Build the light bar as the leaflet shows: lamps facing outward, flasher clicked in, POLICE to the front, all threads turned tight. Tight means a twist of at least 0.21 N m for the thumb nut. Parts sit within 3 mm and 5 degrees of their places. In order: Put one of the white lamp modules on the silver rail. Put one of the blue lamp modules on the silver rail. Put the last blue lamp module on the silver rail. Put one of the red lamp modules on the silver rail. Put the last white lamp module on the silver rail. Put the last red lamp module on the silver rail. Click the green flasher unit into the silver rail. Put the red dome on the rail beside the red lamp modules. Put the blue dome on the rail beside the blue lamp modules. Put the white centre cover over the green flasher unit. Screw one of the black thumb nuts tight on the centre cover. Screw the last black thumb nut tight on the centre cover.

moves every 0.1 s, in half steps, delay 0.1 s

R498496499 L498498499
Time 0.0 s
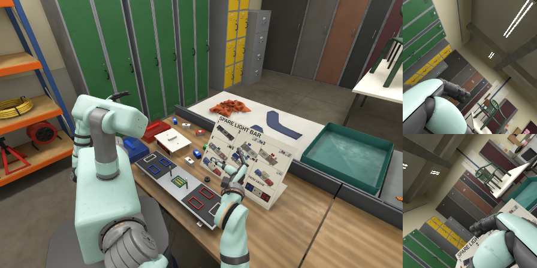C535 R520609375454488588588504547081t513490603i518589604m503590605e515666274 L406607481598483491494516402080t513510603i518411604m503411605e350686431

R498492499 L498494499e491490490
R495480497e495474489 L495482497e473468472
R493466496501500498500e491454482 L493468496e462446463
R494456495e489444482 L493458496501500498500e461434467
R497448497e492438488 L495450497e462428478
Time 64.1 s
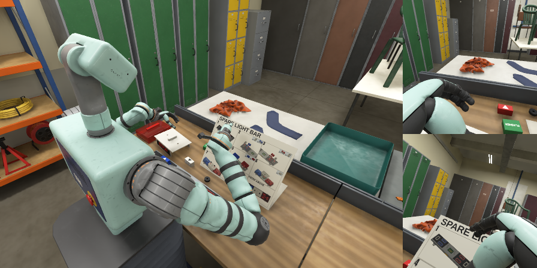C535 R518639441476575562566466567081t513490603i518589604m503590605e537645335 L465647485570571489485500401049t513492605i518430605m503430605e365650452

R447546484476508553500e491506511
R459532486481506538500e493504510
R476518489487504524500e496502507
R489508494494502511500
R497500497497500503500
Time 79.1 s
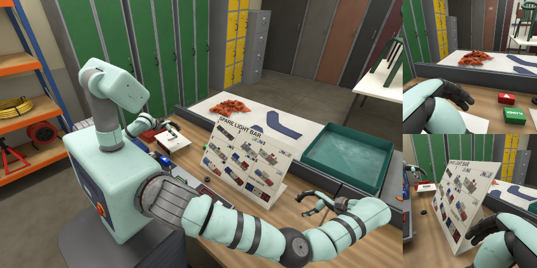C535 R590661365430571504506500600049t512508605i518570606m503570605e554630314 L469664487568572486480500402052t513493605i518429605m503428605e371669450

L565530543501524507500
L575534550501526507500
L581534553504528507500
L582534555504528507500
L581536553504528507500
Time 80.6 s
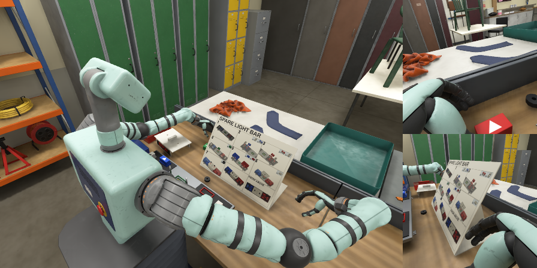C535 R590661365430571504506500600049t512508605i518570606m503570605e554630313 L514685516543582461433500426052t513493605i518429605m503428605e419650472

Lt500499500i500501500m500501500
L503506494t500495500i500505500m500505500
L512520486
L515528483i500505500m500505500
L515530483501500501500t500496500i500505500m500505500
L510528488t500496500i500505500m500505500
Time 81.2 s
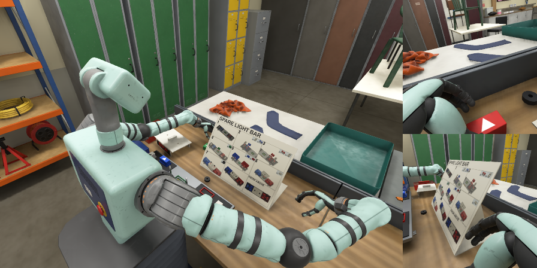C535 R591661365430571504506500600049t512508605i518570606m503570605e554630313 L517690513543582461433500426042t513489605i518434605m503433605e423651469

L505520490t500496500i500505500m500505500
L500510494t500496500i500505500m500505500
L499502499t500496500i500505500m500505500
Lt500495500i500505500m500505500
Lt500495500i500505500m500505500
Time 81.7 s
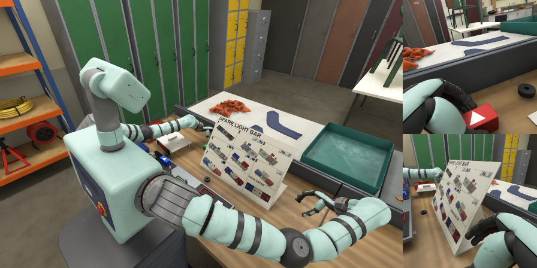C535 R591661365430571504506500600049t512508605i518570606m503570605e554630313 L519694511542582462433500426027t513482605i518443605m504442605e424652468

Lt500495500i500505500m500505500
Lt500499500i500505500m500505500
Lt500496499i500502499m500501499
Lt500491498i499504499m500501499
Lt501485497i499506498m500502499
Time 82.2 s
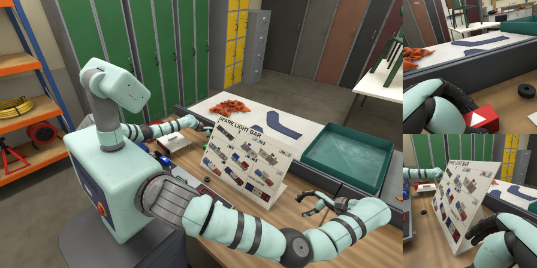C535 R591661365430571504506500600049t512508605i518570606m503570605e554630313 L519694511542582462433500426023t513481605i518446605m504445605e424652468

Lt501486497i499507498m500503499
Lt501486496i500509497m500505498
hold
L496496498
L494494500t501487497
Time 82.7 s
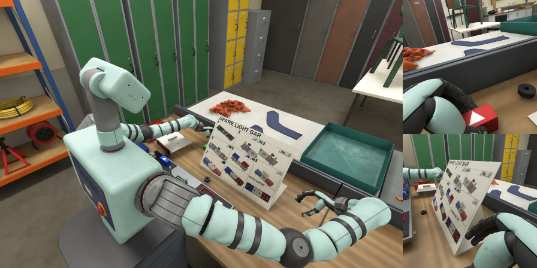C535 R591662365430571504506500600049t512508605i518570606m503570605e554630313 L519694511542582462433500426021t513479604i518446605m503445605e424652468

hold
hold
L492478494500502500500
L483458488500506500500
L463448475501512501500
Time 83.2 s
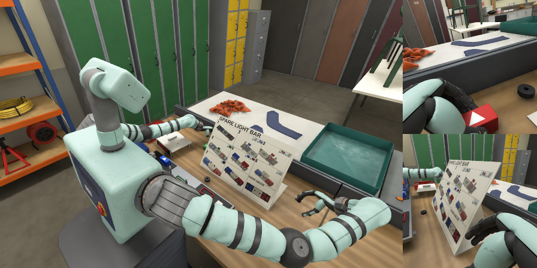C535 R591662365430571504506500600049t512508605i518570606m503570605e554630313 L518691511542582462432500427021t512480604i518446605m503445605e421652469

L443444460501520501500
L432446449503524503500
L429450443503526503500
L435454432501524501500
L446460422501520501500
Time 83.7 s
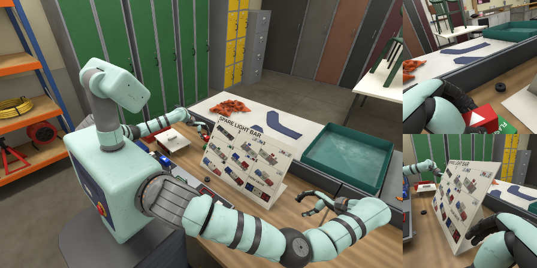C535 R590661365430571504506500600049t512508605i518570606m503570605e554630313 L502678498532585458420501441021t512480604i518446605m503445605e401654472

L460468411500514503500
L476474402499510501500e471514489
L492482398497504500500
L502488397497498500500
L507492397497496500500
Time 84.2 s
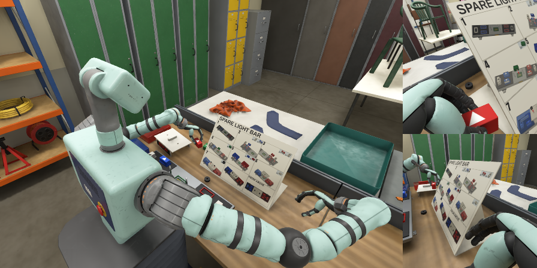C535 R590661365430571504506500600049t512508605i518570606m503570605e554630313 L495671470528585456415500447021t512480604i518446605m503445605e393658469

L510494397497494497500
L510496397497492497500e525536465
L510498397497492500500t502486497i499508498e532540458
L511500398497490500500e538538456
L513502397496490498500
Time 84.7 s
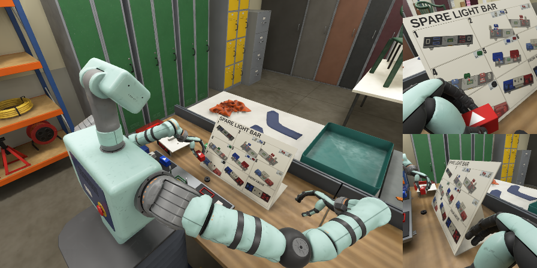C535 R591661365430571504506500600049t512508605i518570606m503570605e554630314 L499671444532584457419500441021t513479605i518446605m503445605e400668459

L513504397497490497500
L511504398499488499500
L510506400499488499500
L511508404497488497500
L509510417499490499500e532514453
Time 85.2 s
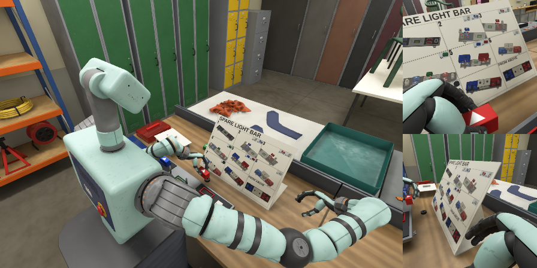C535 R591662365430571504506500600049t512508605i518570606m503570605e554630314 L503673416538583459427500432021t513479605i518445605m503445605e411678440

L508514432499492499500e528502477
L504516458499494499500e513502485
L499516479
L497510491
hold
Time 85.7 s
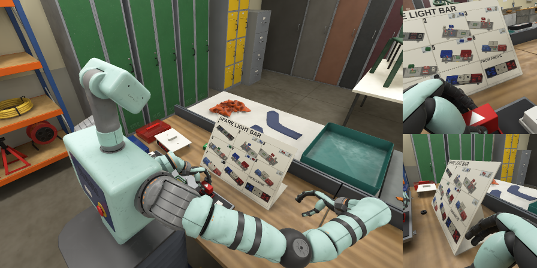C535 R591662365430571504506500600049t512508605i518570606m503570605e554630314 L505678403541582461431500428021t513479605i518445605m503445605e413679436

hold
hold
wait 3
L499498501
L499498501500498500500
hold
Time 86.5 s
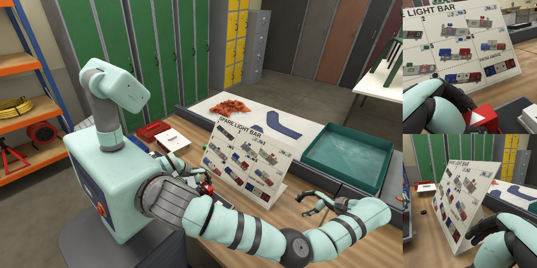C535 R591662365430571504506500600049t512508605i518570606m503570605e554630314 L505678403542582461431500427021t513479605i518445605m503445605e414679436

hold
hold
L497500500500502497500
L497506497499502496500
L497508500
L497506500499500499500
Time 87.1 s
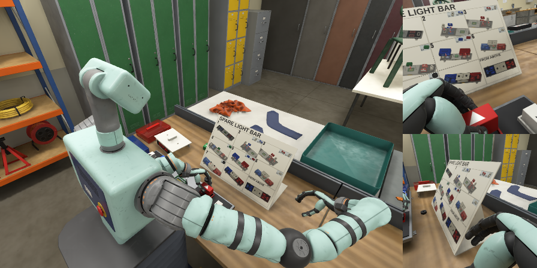C535 R591662365430571504506500600049t512508605i518570606m503570605e554630314 L505680403543581460431501428021t513479605i518445605m503445605e412679437

L497506500
L497506500
L497506500
L497506500
L497506500
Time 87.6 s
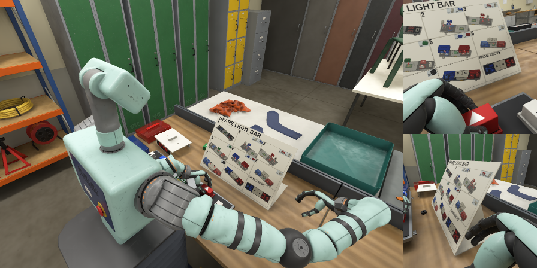C535 R591662365430571504506500600049t512508605i518570606m503570605e554630314 L505682403543581460431501428021t513479605i518445605m503445605e411679437

L497506500
hold
Lt500487497i500509497m500504499
L497498500
hold
Lt500489497i500507498
L497496500t500496499i500503499m500501499
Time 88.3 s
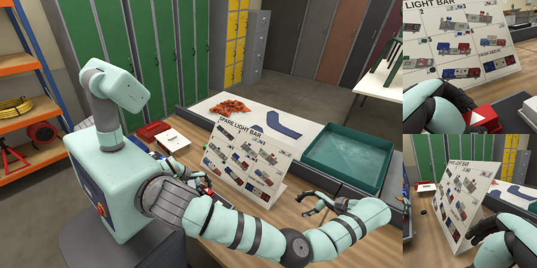C535 R591662365430571504506500600049t512508605i518570606m503570605e554630314 L505683403543581460431501428021t513479605i518446605m503445605e411679438

L497494500t500501500i500499500m500499500
L497492500t500501500
L497490500t500501500i500498500m500498500
L497482500t500502500i500498500m500497500
L497474500t500505500i500494500m500494500e511496500
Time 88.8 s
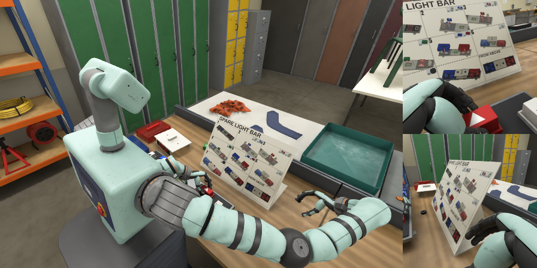C535 R591661365430571504506500600049t512508605i518570606m503570605e554630314 L505681403543581460431501428027t513482605i518443605m503442605e411679437

L497466500t500509500i500489500m500490500e517496498
L497460503t500513500i500485500m500486500e519498493
L491466520499494499500t500515500i500483500m500483500e506502497
R497496500 L483476543499488499500e486502505
L473488570500480497500e466502516
